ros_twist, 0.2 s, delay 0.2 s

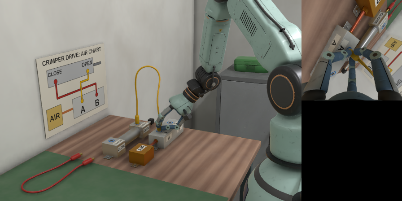R 472 -225 72, 61 27 -74, 75 9 65, 11, tips 0 -9 143, 12 7 145, -14 9 145. Base. Camera -81 837 557, 47 -83 -31, -88 -48 -2

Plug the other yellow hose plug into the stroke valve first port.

twist: {linear: {x: 0.000, y: 0.000, z: 0.000}, angular: {x: 0.00, y: 0.00, z: 0.00}}
gripper: {position: 0.015}
thumb: {thumb_x: 0.000, thumb_y: 0.000, thumb_z: 0.000}
index: {index_x: 0.000, index_y: 0.001, index_z: 0.005}
middle: {middle_x: 0.000, middle_y: 0.000, middle_z: 0.000}
cmd_vel: {linear: {x: 0.000, y: 0.000}, angular: {z: 0.00}}
